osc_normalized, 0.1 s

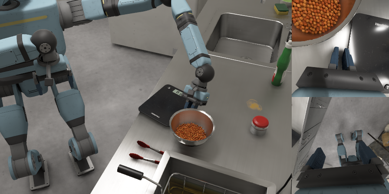R 504 90 261, 0 0 -100, 0 -100 0, 94. L 593 578 25, 26 -48 -84, -89 -46 0, 14. Camera 1401 62 956, -69 28 -67, 38 92 -1

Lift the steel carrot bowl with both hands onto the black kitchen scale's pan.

[0.000, 0.000, 0.000, 0.000, 0.000, 0.000, -1.00, 0.000, -0.002, 0.004, 0.000, 0.000, 0.000, 0.69]
